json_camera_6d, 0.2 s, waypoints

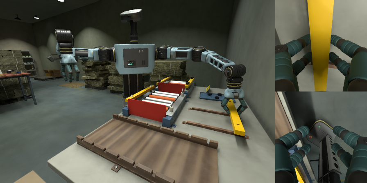R -374 -72 698, 3 96 28, -78 -16 61, 39, tips 19 -28 131, 19 28 131, -19 28 131, -19 -28 131. L 525 109 678, 13 97 22, -85 0 53, 25, tips 19 20 130, 19 -21 130, -19 -21 130, -19 20 130. Base. Camera 379, -3 -96 -28
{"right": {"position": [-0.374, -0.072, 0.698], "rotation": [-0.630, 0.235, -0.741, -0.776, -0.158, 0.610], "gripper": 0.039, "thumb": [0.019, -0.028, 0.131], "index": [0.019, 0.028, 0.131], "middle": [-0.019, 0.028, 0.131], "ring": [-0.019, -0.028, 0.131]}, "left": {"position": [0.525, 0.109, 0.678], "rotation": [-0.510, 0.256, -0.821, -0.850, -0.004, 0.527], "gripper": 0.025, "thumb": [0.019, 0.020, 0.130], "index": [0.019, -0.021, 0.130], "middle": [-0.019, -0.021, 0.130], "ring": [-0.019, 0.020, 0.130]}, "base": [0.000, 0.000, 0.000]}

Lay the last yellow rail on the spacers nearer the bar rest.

{"right": {"position": [-0.375, -0.072, 0.698], "rotation": [-0.630, 0.234, -0.741, -0.776, -0.157, 0.610], "gripper": 0.039, "thumb": [0.019, -0.028, 0.131], "index": [0.019, 0.028, 0.131], "middle": [-0.019, 0.028, 0.131], "ring": [-0.019, -0.028, 0.131]}, "left": {"position": [0.496, 0.048, 0.683], "rotation": [-0.509, 0.257, -0.821, -0.851, -0.006, 0.525], "gripper": 0.010, "thumb": [0.019, -0.001, 0.120], "index": [0.019, 0.014, 0.112], "middle": [-0.019, 0.014, 0.112], "ring": [-0.019, -0.014, 0.112]}, "base": [0.000, 0.000, 0.000]}
